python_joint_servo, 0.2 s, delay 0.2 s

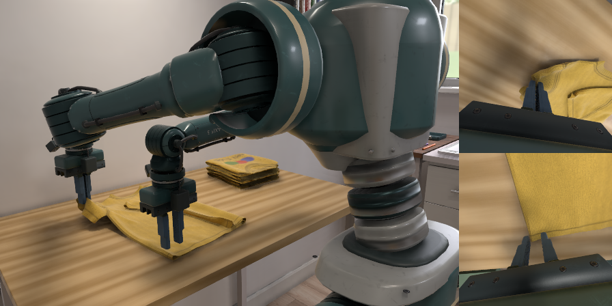R joints 68 -23 -96 71 -109 86 88, 298 209 839, -1 0 -100, 13 -99 -1, 23. L joints 74 29 -78 51 76 -84 37, 607 277 865, 1 1 -100, 27 -96 -1, 3. Torso joints 404. Base. Camera -305 561 1186, 74 -63 -23, -65 -76 -2
right.servo_j([1.194, -0.395, -1.676, 1.240, -1.909, 1.496, 1.538])
right.gripper.move(0.023)
left.servo_j([1.291, 0.512, -1.357, 0.895, 1.325, -1.472, 0.640])
left.gripper.move(0.003)
torso.move(0.404)
base.move(0.000, 0.000, 0.000)

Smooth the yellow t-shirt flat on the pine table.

right.servo_j([1.191, -0.399, -1.678, 1.231, -1.910, 1.493, 1.535])
left.servo_j([1.341, 0.493, -1.468, 0.873, 1.363, -1.465, 0.658])
left.gripper.move(0.005)
